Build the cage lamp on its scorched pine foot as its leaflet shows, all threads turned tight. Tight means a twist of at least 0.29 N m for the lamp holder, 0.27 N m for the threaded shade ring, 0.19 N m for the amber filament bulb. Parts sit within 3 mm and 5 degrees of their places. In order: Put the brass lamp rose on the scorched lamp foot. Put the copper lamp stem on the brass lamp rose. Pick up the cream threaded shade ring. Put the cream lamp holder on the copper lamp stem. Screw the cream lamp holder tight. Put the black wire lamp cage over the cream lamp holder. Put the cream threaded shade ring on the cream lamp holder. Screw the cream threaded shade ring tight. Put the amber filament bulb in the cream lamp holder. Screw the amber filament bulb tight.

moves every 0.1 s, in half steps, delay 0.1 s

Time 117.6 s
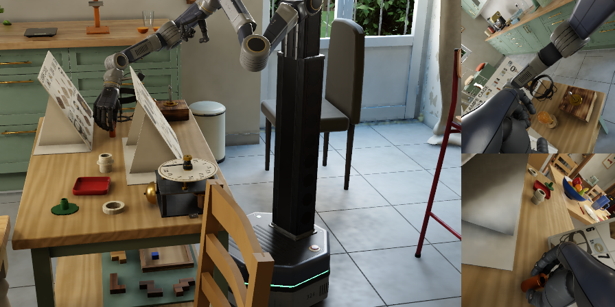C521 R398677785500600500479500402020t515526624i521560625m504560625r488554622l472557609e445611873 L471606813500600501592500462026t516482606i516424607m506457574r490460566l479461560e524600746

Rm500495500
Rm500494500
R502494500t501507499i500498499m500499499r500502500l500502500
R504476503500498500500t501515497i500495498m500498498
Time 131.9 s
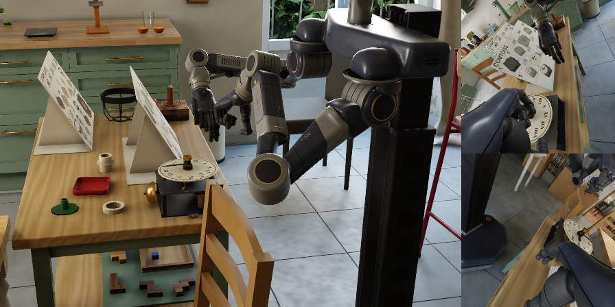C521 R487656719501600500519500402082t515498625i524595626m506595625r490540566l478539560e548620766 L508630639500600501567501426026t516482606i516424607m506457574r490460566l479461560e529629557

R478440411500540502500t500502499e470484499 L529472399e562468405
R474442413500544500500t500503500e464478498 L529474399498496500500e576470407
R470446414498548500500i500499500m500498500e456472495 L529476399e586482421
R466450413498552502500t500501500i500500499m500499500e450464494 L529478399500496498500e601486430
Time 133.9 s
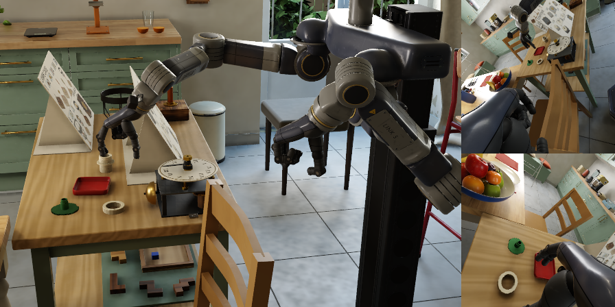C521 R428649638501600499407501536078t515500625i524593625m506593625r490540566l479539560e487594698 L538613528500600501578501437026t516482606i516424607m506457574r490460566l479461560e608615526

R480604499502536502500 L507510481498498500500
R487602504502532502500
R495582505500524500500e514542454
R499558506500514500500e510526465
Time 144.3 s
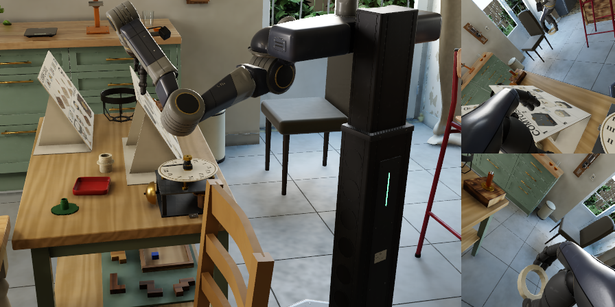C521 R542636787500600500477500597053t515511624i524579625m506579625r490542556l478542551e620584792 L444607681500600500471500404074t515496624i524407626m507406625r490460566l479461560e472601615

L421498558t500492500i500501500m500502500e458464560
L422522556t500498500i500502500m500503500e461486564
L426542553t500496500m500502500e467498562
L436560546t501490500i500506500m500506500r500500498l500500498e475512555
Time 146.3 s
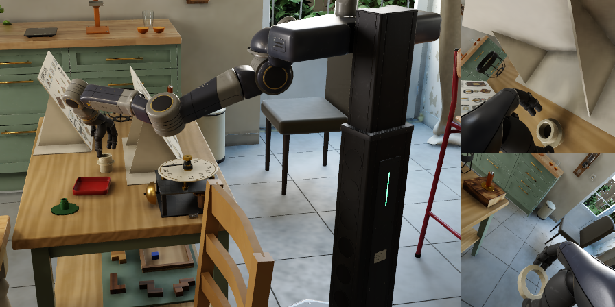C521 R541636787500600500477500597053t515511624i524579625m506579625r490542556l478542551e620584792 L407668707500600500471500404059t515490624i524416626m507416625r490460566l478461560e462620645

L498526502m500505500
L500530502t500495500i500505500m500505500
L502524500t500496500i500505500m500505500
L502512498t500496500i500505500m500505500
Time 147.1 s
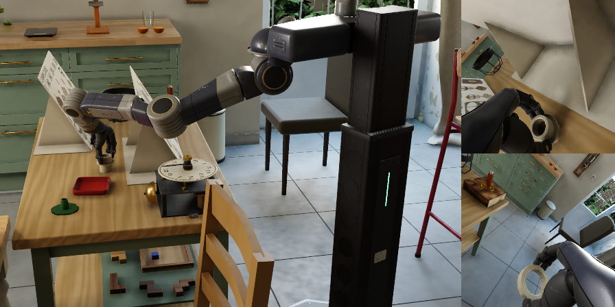C521 R541636787500600500477500597053t515511624i524579625m506579625r490542556l478542551e620584792 L406675707500600500471500404038t515481625i524429626m506427626r490460566l478461560e463622648

Lt500501500i500506500
Lt500495499i500503499m500504499
Lt501484497i499508498m500509499r500500498l501500498
Lt502477495i499510497m499511498r500500497
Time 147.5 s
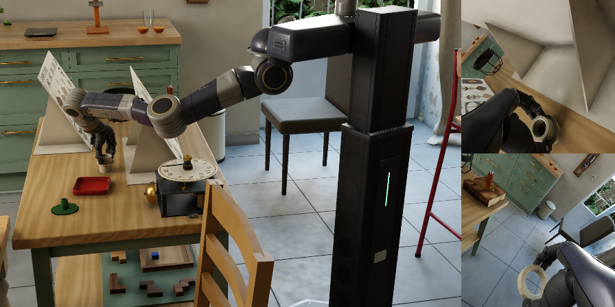C521 R541636787500600500477500597053t515511624i524579625m506579625r490542556l478542551e620584792 L406675707500600500471500404034t515480624i524431626m506430625r490460565l479461559e463622648

L504494501t502487498i499507498m500504499r500500497l501500497
Rt501523497m500489498r499501500 L504478501500502500500t502485497i499509498m500505498r500500497
L504456499t502482496i498510498m500506498r500500497l501500497
L505430497500504500500t502481495i498511497m500507497r500500497
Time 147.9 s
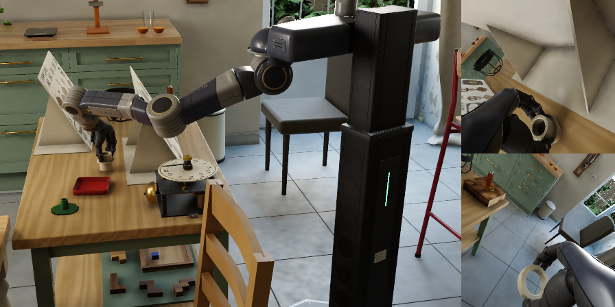C521 R541636787500600500477500597053t515511624i524579625m506579625r490543556l478542550e620584792 L407669707500600500470500405033t515479624i524431626m506431625r490460561l479461555e462620647

L507408493500506500500t502480495m500508497r500500497l500500498e489458490
L511398494500508500500t502477494i498513496m500509497r500499497l500500498e489452490
L513398492500510500500t503474493i498514496m499510497l500500498e488452496
L512398492500512500500t503473492i498515496m499511496r500499498l500499498e487450506
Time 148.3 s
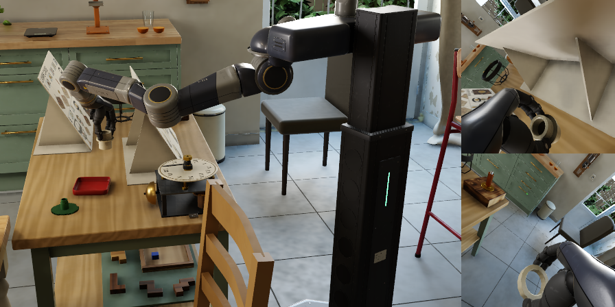C521 R541636787500600500477500597053t515511624i524579625m506579625r490543556l478542550e620584792 L408650706500600500464500407032t515478624i524431625m506431625r490459558l479461553e460611644

L512398492500512500500e488446508
L513400492500512500500r499499499e492446509
L514402490500510500500e492444511
L513416492500506498500r500499499l500499499
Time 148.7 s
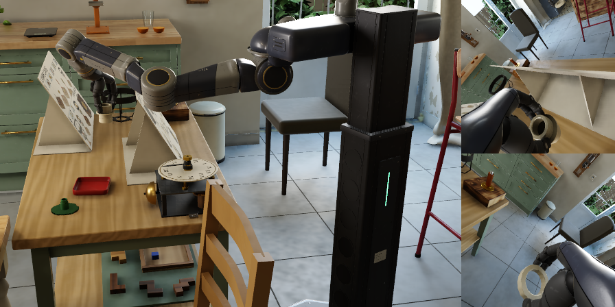C521 R541636787500600500477500597053t515511624i524579625m506579625r490543556l478542550e620584792 L410625703500600500456500410032t515478624i524431625m506431625r490458557l479460552e458599645

L512438492500504498500
L509472495
L507502497
hold
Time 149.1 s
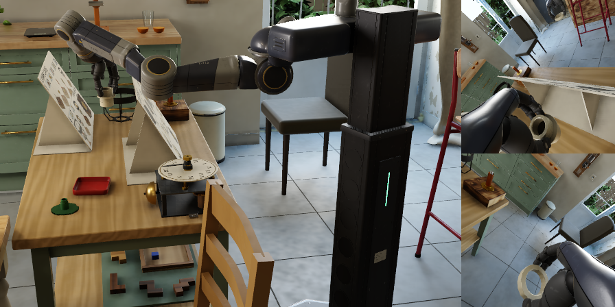C521 R541636787500600500477500597053t515511624i524579625m506579625r490543556l478542550e620584792 L411621703501600500455501411032t515478624i524431625m506431625r490458556l478459551e458596646

L502502498
hold
hold
hold
R502490498e498492500 L504488499e499490504
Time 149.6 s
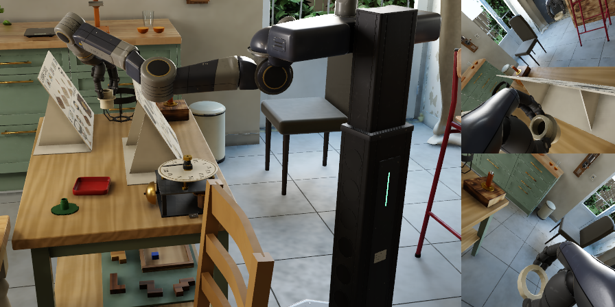C521 R541636787500600500477500597053t515511624i524579625m506579625r490543556l478542550e620584792 L411621703501600500455501411032t515478624i524431626m506431625r490458556l478459551e458596646

R502474498e498478500 L504474499e499474504
R504460499e500466500 L504458499e499462504
R504450499e500460500 L504448499e499454508
R504454499e498460500 L504452499e499456506
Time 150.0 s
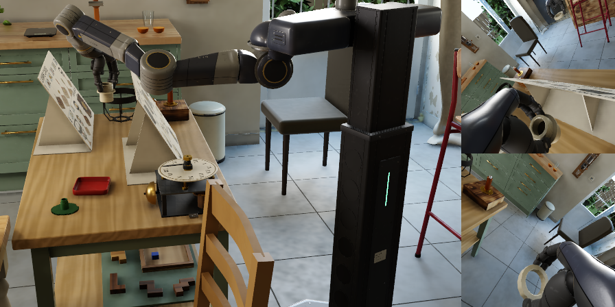C521 R541627787500600500477500597053t515511624i524579625m506579625r490543556l478542550e620577792 L411611703500600500455501411032t515478624i524431626m506431625r490458556l478459551e458589646

R502460500e498460500 L504458501e499458506
R502464500e498464500 L502464500e499462504
R502466498e498466500 L502464500e499464504
R502466498e500470502 L504464499e497468504
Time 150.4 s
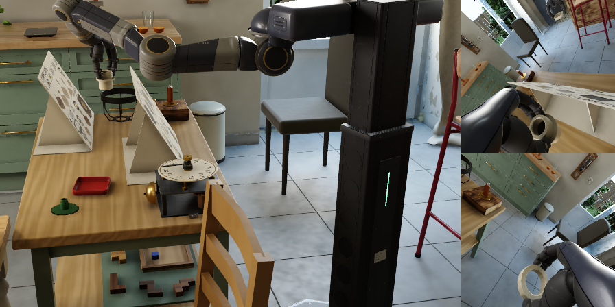C521 R541619787500600500477500597053t515511624i524579625m506579625r490543556l478542550e620568792 L411604703501600500455501411032t515478624i524431626m506431625r490458556l478459551e458580646

R504462499e500464502 L504462499e499464504
R504468499e500462502 L504468499e502464502
R504484501e498478500 L504482499e502478502
hold
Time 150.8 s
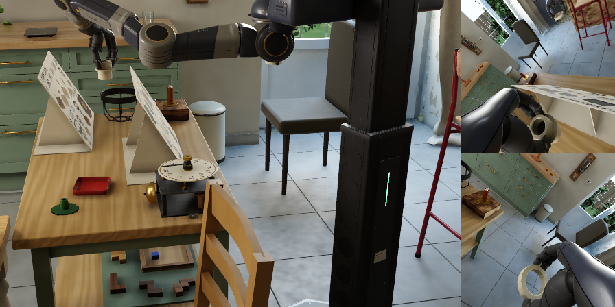C521 R541614787500600500477500597053t515511624i524579625m506579625r490543556l478542550e620561792 L411599703501600500455500411032t515478624i524431626m506431625r490458556l478459551e458573645

hold
Rt502523496i498487498
hold
hold
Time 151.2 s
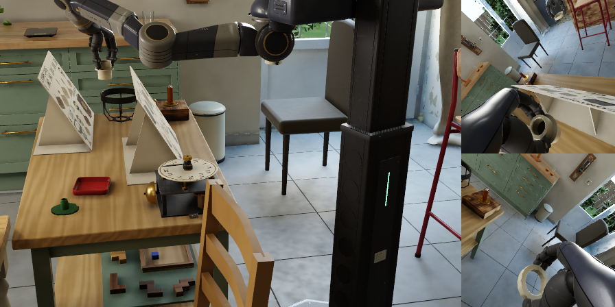C521 R541614787500600500477500597053t515511624i523579625m506579625r490543556l478542550e620562792 L411599703501600500455501411032t515478624i524431626m506431625r490458556l478459551e458574645

B501498501
R502498498 B503495505
B506490509
B509485513
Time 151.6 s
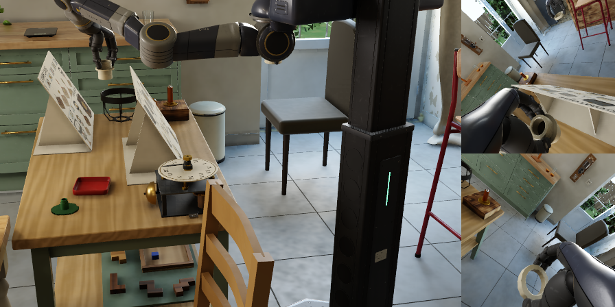C521 R541613788500600500475500597053t515511624i523579625m506579625r490543556l478542550e620561795 L412599702501600501456501410032t515478624i524431626m506431625r490458556l478459551e459574646

B512480517
B514476521
B517472525
B520467529
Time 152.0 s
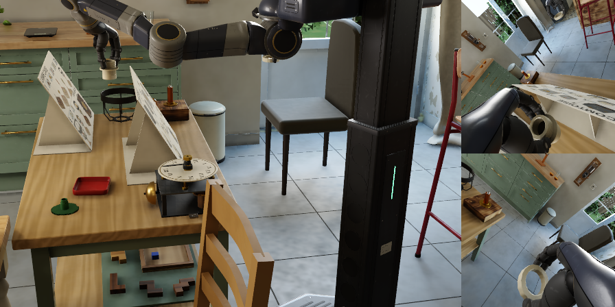C521 R539614797500600500469500595053t515511624i523579625m506579625r490543556l478542550e617562808 L416599702500600500462501407032t515478624i524431625m506431625r490458556l478459551e466574649

B522463533
B524460536
B527457539
B529454542
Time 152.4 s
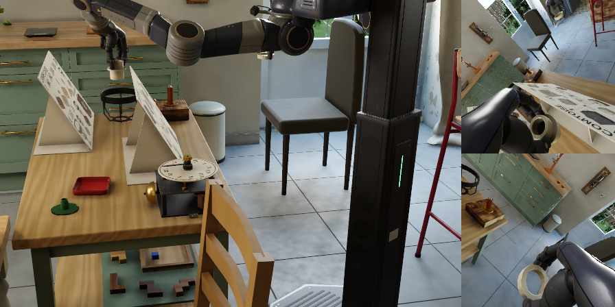C521 R534614810500600500459500591053t515511624i523579625m506579625r490543556l478542550e610562829 L422599702500600501473501404032t515478624i524431625m506431625r490458556l478459551e478574655

B531451545
B533448547
B535445550
B536444551
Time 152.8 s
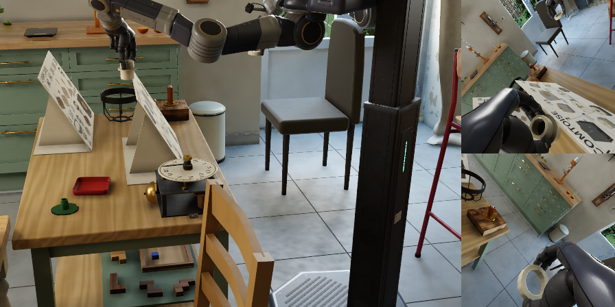C521 R523614828500600500444500583053t515511624i523579625m506579625r490543556l478542550e598562856 L431599703500600501489501401032t515478624i524431625m506431625r490458556l478459551e493573664

B537442552
B538441554
B538440555
B539439555
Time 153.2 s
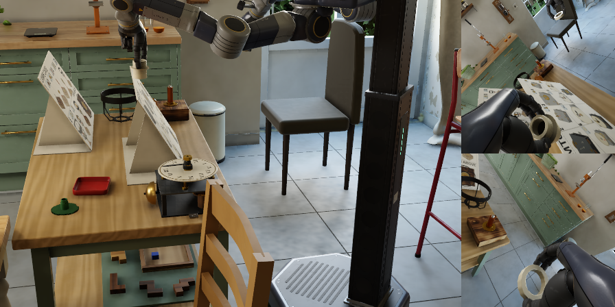C521 R512614842500600500433500574053t515511624i523579625m506579625r490543556l478542550e579562884 L439599705500600501504501400032t515478624i524431625m506431625r490458556l478459551e507573678

B539439555
B539440556
B539440555
B538440554
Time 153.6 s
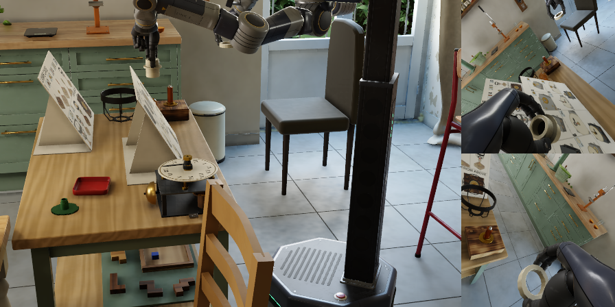C521 R496614857500600500421500562053t515511624i523579625m506579625r490543556l478542550e555561909 L448599709500600501521501402032t515478624i524431626m506431625r490458556l478459551e520573694

B537442553
B536443552
Lt502474492i498516495r499499499l500499500 B535445550
B533447548
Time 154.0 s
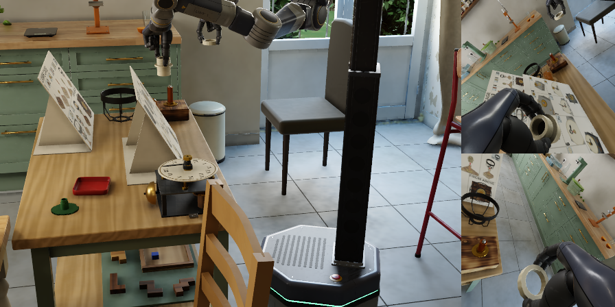C521 R479614868500600500412500548053t515511624i523579625m506579625r490543556l478542550e528561929 L455598715500600501536501407032t515478624i524431625m506431625r490458556l478459551e529574711

B532450545
B530453543
B528456540
B525458537
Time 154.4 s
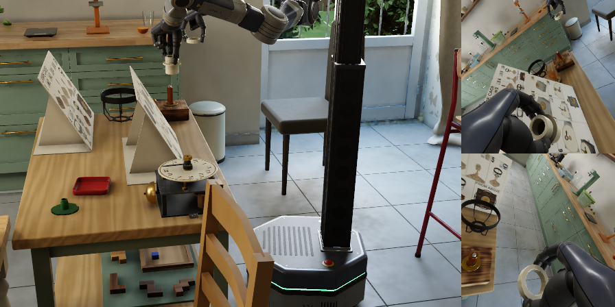C521 R462614875500600500406500534053t515511624i523579625m506579625r490543556l478542550e504561942 L461599720500600501550500413032t514478624i524431625m506431625r490457555l478458551e534574725

B523462534
B520466531
B518471527
B515475522
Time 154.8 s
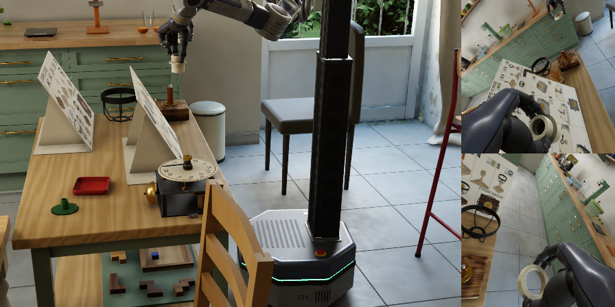C521 R452614879500600500404500527053t515511624i523579625m506579625r490543556l478542550e486561949 L464598724500600500557500418032t514478624i524431625m506431625r490457555l478458551e537574737

B513479518
B510483515
B507488511
B504493506
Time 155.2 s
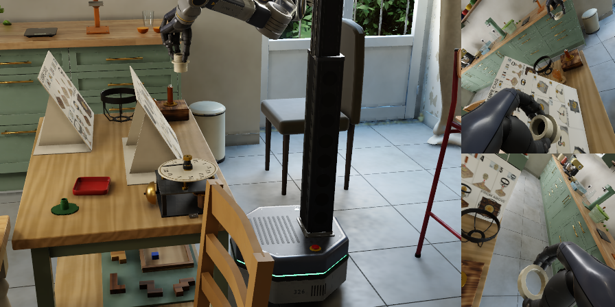C521 R446614880500600500402500522053t515511624i523579625m506579625r490543556l478542550e477561952 L465599726500600501561500420032t514478624i524431625m506431625r490457555l478458551e538574742

hold
hold
hold
hold
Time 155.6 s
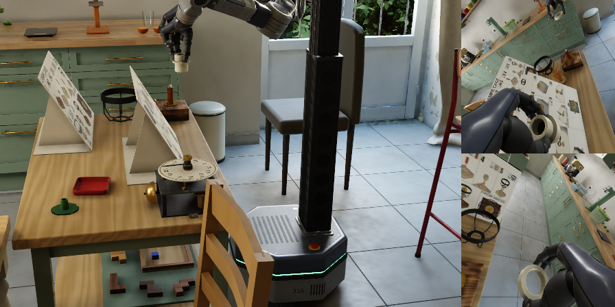C521 R446613880500600500402500522053t515511624i523579625m506579625r490543556l478542550e476561953 L466599726500600501561501421032t514478624i524431625m506431625r490457555l478458551e538574743

hold
R503498507500498500500 L501496508
R512486514500490500500 L498490524500494500500
R522476524500476500500 L497488544500486500500
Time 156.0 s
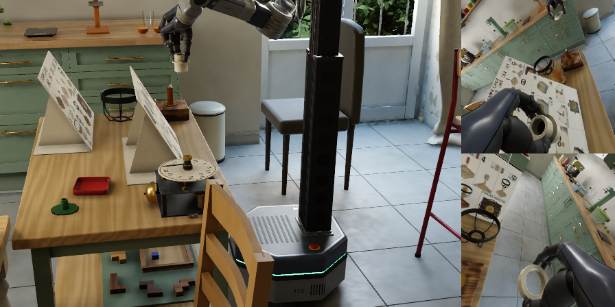C521 R447613881500600501402500518053t515511624i523579625m506579625r490543556l478542550e477561954 L465598728500600501562501422032t514478624i524431625m506431625r490457555l478458551e539574742

R538478541500456500500 L492496572500480500500
R548486555498440500500e576518606 L488506597500474500500e537542496
R551500559498434500500e595532611 L484514609500466502500e539542498
R549510557498436500500 L484520611500462502500t504474492i497516495m501511495e532538501
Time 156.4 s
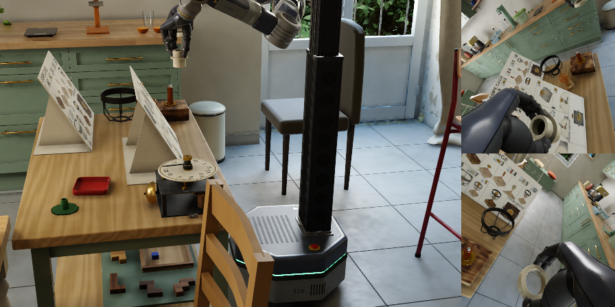C521 R458610892500600500404500471053t515511624i523579625m506579625r490543556l478542550e493564975 L462600750500600500579500439032t514478624i524431625m506431624r490457555l478458551e547583742

R538516541500454500500 L484526607502458500500e520532503
R523520522500474500500 L483528605502454500500e510524504
R511514508500488500500 L481530602500450500500e498508502
R504504503500496500500 L483530603500446500500e482492501
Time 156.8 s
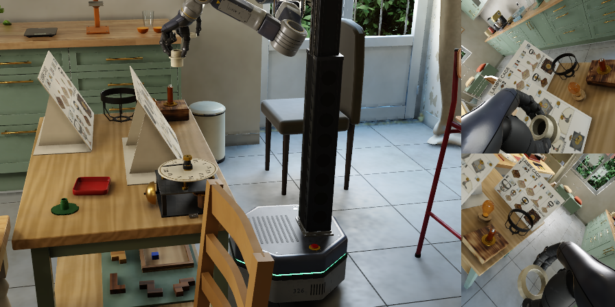C521 R462613897500600500411500454053t515511624i523579625m506579625r490543556l478542550e506571985 L457607773501600499596499471032t515479624i523431625m507432624r490457555l478458551e549587742

L485528605502442500500
L484530607502438500500
L484532607500438500500
L485532605500440502500
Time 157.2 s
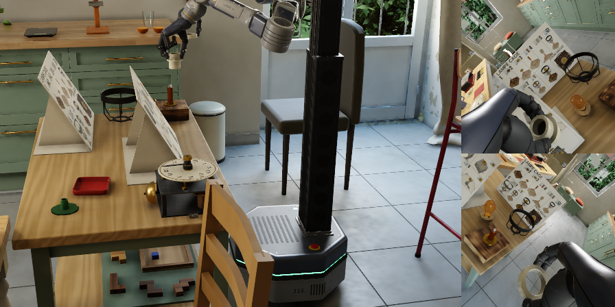C521 R462613897500600500411500454053t515511624i523579625m506579625r490543556l478542550e506572985 L454614796501600500599499516032t515479624i523431625m507432624r490457555l478458551e535584744

L483532601502442502500e371484554
L483534601502444500500e369490569
L483536601500448500500e372504590
L485538601500452500500e386510603
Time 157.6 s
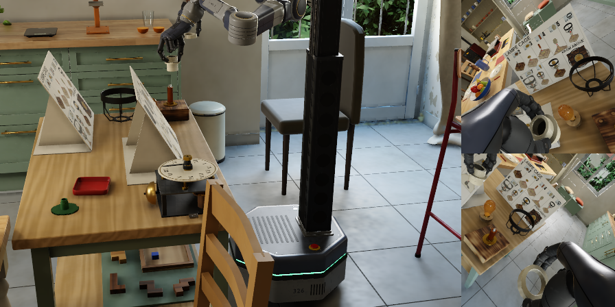C521 R462614897500600500411500454053t515511624i523579625m506579625r490543556l478542550e506571985 L449623818500600500584500554032t515479624i523431625m507432624r490457555l478458551e507582759

L487542601500458500500m499510497e401488607
L486544599500464500500e418466606
L486544595500468500500e431464610
L488544583502472500500e451492599
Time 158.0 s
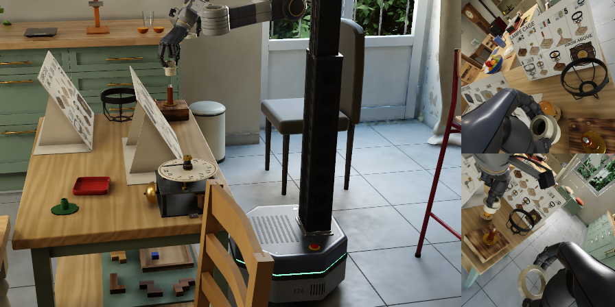C521 R462614897500600500411500454053t515511624i523579625m506579625r490543556l478542550e506571985 L446631838500600499568500573032t515478624i523431625m506431624r490457555l478458551e488577783

L493540556502482500500e475518567
L498534526500490500500e490522535
L501520506e495510517
hold
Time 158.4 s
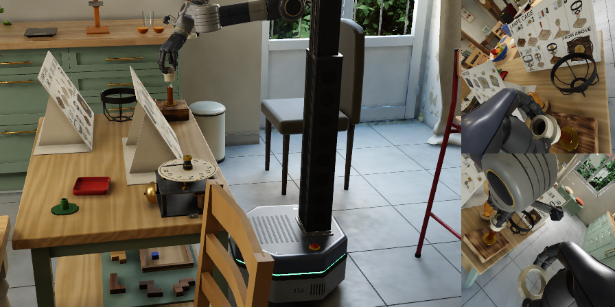C521 R462614897500600500411500454053t515511624i523579625m506579625r490543556l478542550e506571985 L445639846501600499561500579032t515478624i523431625m506431624r490457555l478458551e485581794

L502498498502500502500
Rt501523497i499488498m500488497
hold
hold
hold
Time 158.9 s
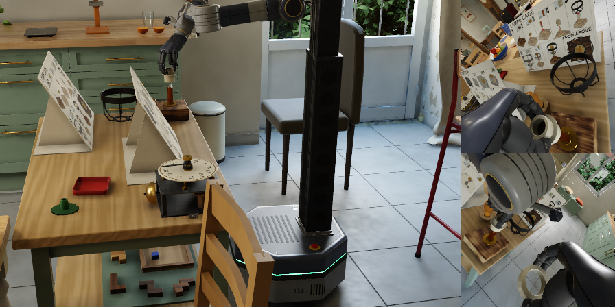C521 R462614897500600500411500454053t515511624i524578625m506579625r490543556l478542550e506572985 L445639846500600500561500579032t515478624i523431625m506431624r490457555l478458551e485581793

R503498496 L505498497
R503500494 L505498495
hold
hold
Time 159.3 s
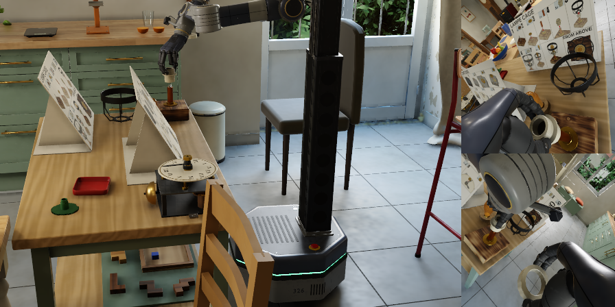C521 R462614897500600500411500454053t515511624i524578625m506579625r490543556l478542550e505572985 L445639845500600500561500579032t515478624i523431625m506431624r490457555l478458551e485581793

hold
L500506498500500498500t502474492
L500514498
L502514498t502474493i499515496
L502512498
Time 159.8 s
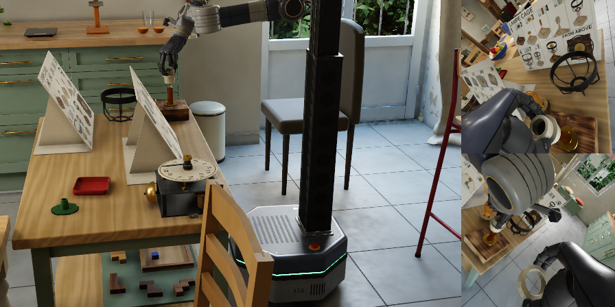C521 R462614897500600500411500454053t515511624i524578625m506579625r490543556l478542550e505572985 L445641845501600500561499579032t515478624i523431625m506431624r490457555l478458551e485582793

L502510498
L502508498500506500500
L500504498500542500500
L500504498502582500500e526480431
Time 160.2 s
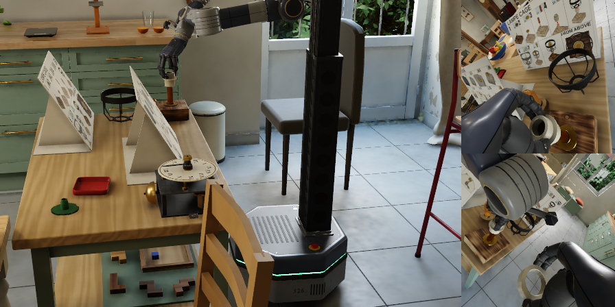C521 R462614897500600500411500454053t515511624i524578625m506579625r490543556l478542550e505572985 L445643845501600500571500570032t514479624i524432625m506432624r490457555l478458551e486582790

L500504498502600500500e537472413
L502504498500602498500
L502504498500602498500e550480417
L502504498500602500500
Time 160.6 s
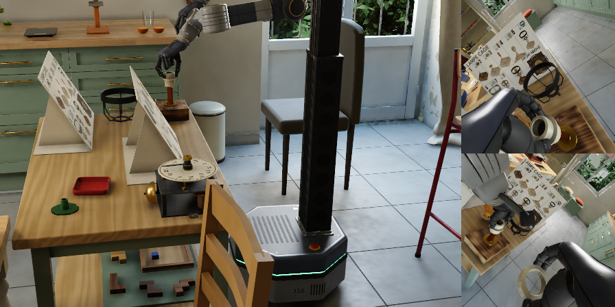C521 R462614897500600500411500454053t515511624i524578625m506579625r490543556l478542550e505572985 L445643845501600500600499502032t515479624i524432625m506432624r490457555l478458551e495577772

L504504499500590500500e539470450
Re496500499 L505504497500578498500e525456470
L505504497500570498500
L505504497500564500500
